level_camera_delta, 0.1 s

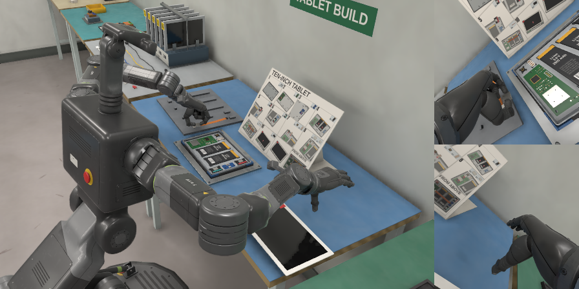R 331 773 923, 37 91 20, 72 -42 55, 96, tips 15 -12 123, 21 106 124, 4 106 125, -13 107 122, -28 104 102. L -73 842 1430, 1 100 -3, -94 0 -35, 7, tips 18 -31 107, 18 -61 109, 7 -44 66, -10 -41 59, -21 -40 53. Base. Camera 878, 0 55 84, 100 -1 0

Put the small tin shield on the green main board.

R500500500t500500500 L527505453498491500493t500497498i501506498m500500500r500500500l500501501
